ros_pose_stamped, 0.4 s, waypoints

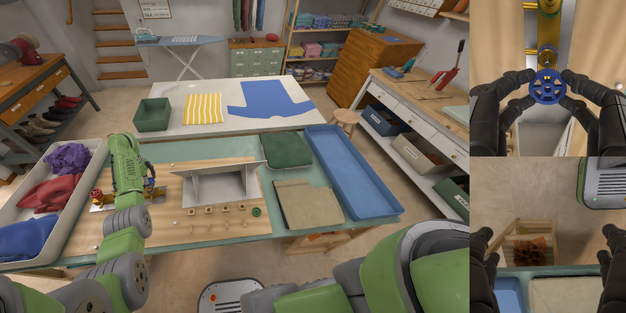R 106 -496 186, 0 0 -100, 0 100 0, 126, tips 18 -74 147, 18 74 147, -18 74 147, -18 -74 147. L 590 356 149, 0 0 -100, 100 7 0, 28, tips 19 22 146, 18 -22 146, -18 -23 146, -18 22 146. Base. Camera 110 -8 850, 64 -7 -76, -10 -99 0
right_pose: {position: {x: 0.1057, y: -0.4961, z: 0.1858}, orientation: {x: 0.000, y: -1.000, z: 0.000, w: 0.001}}
right_gripper: {position: 0.1261}
right_thumb: {thumb_x: 0.0184, thumb_y: -0.0738, thumb_z: 0.1467}
right_index: {index_x: 0.0184, index_y: 0.0737, index_z: 0.1467}
right_middle: {middle_x: -0.0184, middle_y: 0.0737, middle_z: 0.1467}
right_ring: {ring_x: -0.0184, ring_y: -0.0737, ring_z: 0.1467}
left_pose: {position: {x: 0.5903, y: 0.3558, z: 0.1492}, orientation: {x: -0.682, y: -0.731, z: 0.000, w: 0.000}}
left_gripper: {position: 0.0284}
left_thumb: {thumb_x: 0.0185, thumb_y: 0.0224, thumb_z: 0.1461}
left_index: {index_x: 0.0184, index_y: -0.0220, index_z: 0.1460}
left_middle: {middle_x: -0.0184, middle_y: -0.0228, middle_z: 0.1461}
left_ring: {ring_x: -0.0184, ring_y: 0.0222, ring_z: 0.1463}
base: {forward: 0.0000, left: 0.0000, turn_left: 0.000}

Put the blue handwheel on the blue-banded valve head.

right_index: {index_x: 0.0184, index_y: 0.0736, index_z: 0.1467}
right_middle: {middle_x: -0.0184, middle_y: 0.0736, middle_z: 0.1467}
right_ring: {ring_x: -0.0184, ring_y: -0.0736, ring_z: 0.1467}
left_pose: {position: {x: 0.5890, y: 0.3734, z: 0.1446}, orientation: {x: -0.682, y: -0.731, z: 0.000, w: 0.001}}
left_gripper: {position: 0.0135}
left_thumb: {thumb_x: 0.0182, thumb_y: 0.0157, thumb_z: 0.1441}
left_index: {index_x: 0.0184, index_y: -0.0107, index_z: 0.1425}
left_middle: {middle_x: -0.0184, middle_y: -0.0112, middle_z: 0.1426}
left_ring: {ring_x: -0.0184, ring_y: 0.0099, ring_z: 0.1424}
